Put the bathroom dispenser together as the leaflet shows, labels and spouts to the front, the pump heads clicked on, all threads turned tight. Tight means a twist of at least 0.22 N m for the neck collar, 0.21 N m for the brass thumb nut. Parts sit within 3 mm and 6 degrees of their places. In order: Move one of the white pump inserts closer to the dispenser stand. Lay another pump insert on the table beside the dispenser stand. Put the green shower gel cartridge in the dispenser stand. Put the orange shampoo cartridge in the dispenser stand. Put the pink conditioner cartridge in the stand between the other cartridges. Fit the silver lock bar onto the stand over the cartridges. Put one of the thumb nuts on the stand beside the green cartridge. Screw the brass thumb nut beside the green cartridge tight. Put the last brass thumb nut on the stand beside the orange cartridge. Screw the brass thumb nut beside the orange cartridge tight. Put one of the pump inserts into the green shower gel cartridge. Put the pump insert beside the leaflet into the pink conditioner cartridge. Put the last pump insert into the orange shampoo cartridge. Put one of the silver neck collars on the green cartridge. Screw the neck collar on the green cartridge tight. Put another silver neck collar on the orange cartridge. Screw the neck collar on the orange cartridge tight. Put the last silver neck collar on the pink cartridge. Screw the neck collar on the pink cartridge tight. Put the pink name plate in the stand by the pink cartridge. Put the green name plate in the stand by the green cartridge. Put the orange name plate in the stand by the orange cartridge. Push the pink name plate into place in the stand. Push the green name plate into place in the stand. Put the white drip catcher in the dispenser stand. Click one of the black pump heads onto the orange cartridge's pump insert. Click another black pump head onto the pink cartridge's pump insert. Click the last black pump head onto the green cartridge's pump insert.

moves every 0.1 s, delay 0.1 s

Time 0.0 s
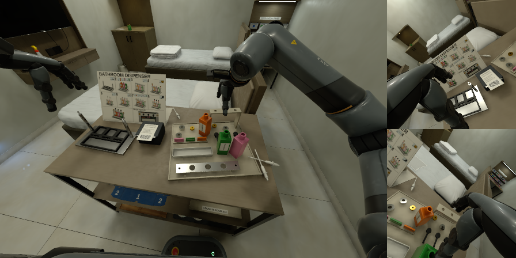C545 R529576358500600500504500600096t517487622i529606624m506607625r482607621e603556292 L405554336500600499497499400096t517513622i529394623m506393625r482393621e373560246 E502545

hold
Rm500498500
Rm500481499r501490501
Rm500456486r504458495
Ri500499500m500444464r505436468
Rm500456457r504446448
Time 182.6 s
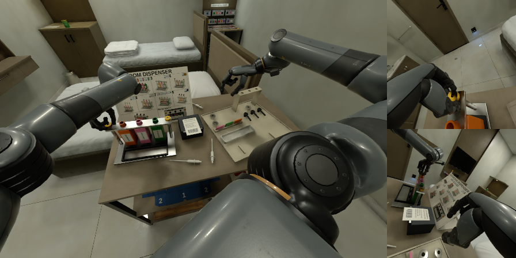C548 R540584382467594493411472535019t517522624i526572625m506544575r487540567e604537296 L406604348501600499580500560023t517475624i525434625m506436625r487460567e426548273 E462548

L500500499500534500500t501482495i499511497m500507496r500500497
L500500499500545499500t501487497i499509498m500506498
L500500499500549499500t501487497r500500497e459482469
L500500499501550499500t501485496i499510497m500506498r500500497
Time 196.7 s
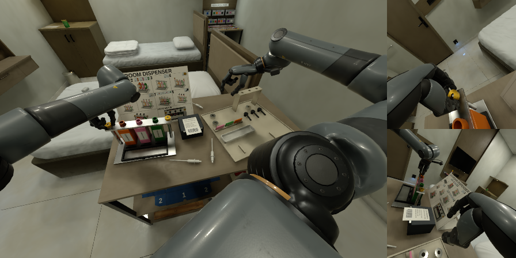C548 R540583382467594493411472535019t517522624i526572625m506544575r487540567e604537296 L406604348500600499597500526017t516470623i525434625m506437624r487459564e415546267 E462548

L500500499500552500500t505470487i498519493m500514493r500500497
L500500499500554499500e464488463
L500500499500554499500r500500497
L500500499500554499500
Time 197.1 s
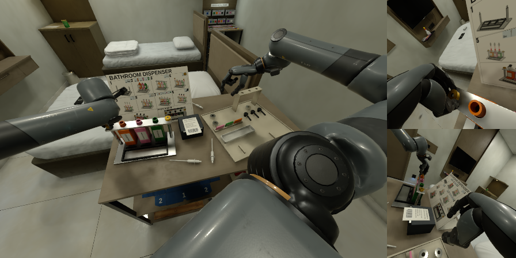C548 R540584382467594493411472535019t517522624i526572625m506544575r487540567e604537296 L406605347499600499585500448016t516469623i525434625m506438624r487459561e397540252 E462548

L500500499500553499500e479500468
L501500499500546499500r500499497
L501499499500537499500
L501499500500522499500
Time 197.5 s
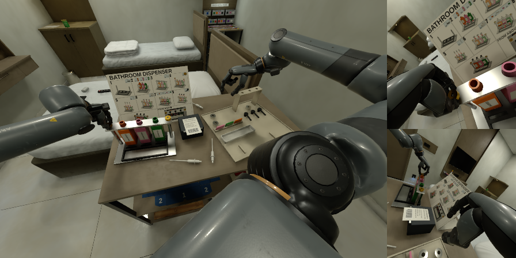C548 R540584382467594493411472535019t517522624i526572625m506544575r487540567e604537296 L405605347499600499528499404016t516469623i525434625m506438624r487459558e388539238 E462548

L501499500501508499500
Lm500514494r500499499
hold
L502499500499499500500
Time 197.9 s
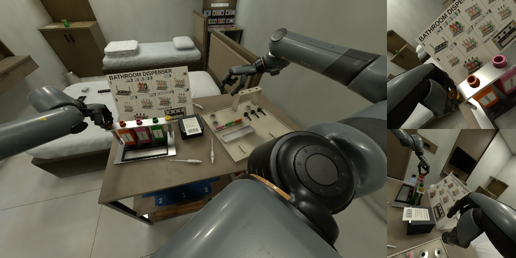C548 R540584382467594493411472535019t517522624i526572625m506544575r487540567e604537296 L405605347500600500514500401016t516469623i525434625m506438624r487458557e387540236 E462548

L502499500499505500500
L502499500499513500500
L501499499499520499500
L501499499499526499500
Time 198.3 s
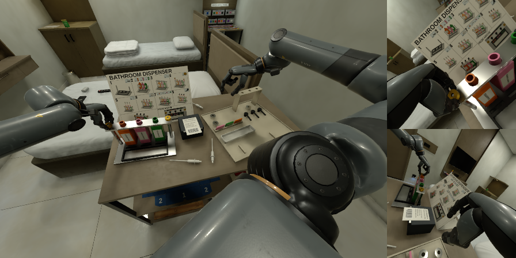C548 R540584382467594493411472535019t517522624i526572625m506544575r487540567e604537296 L405605347499600499501499400016t516469623i525434625m506438624r486458556e387540236 E462548

L501499499500529499500
L502499499500529499500
L502499499499529500500
L502499499499530500500e508513518
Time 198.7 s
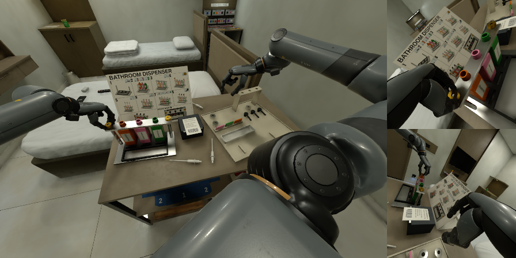C548 R540584382467594493411472535019t517522624i526572625m506544575r487540567e604537296 L405605347499600500459500409016t517469623i525434625m506438624r486458556e387544237 E462548

L502499499499530499500
L502499499499530499500i498521493m500512495
L502499498499531500500
L502499498499530500500
